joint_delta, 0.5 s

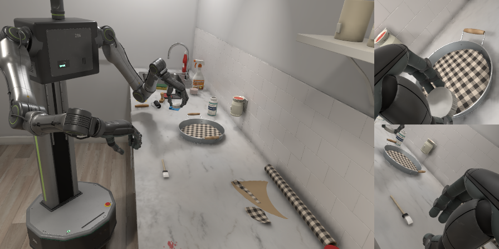R joints 50 28 59 83 -90 -67, 771 -241 1129, 8 37 -93, 19 91 37, 28, tips 18 33 148, 25 78 149, 5 79 149, -15 79 145, -33 82 130. L joints 17 26 131 7 -110 34, 566 381 1082, 7 4 -100, -91 -40 -8, 46, tips 18 -22 148, 29 -84 149, 7 -86 149, -12 -49 68, -26 -49 61. Torso joints 891. Camera 1440 -909 1667, -48 78 -42, 83 55 8

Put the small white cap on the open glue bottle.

R500500499500500500500t500500500i500500500m500499500r500501500l500500500 L468690402579637657485t501491499i499504499m500504499r500499499l500499499
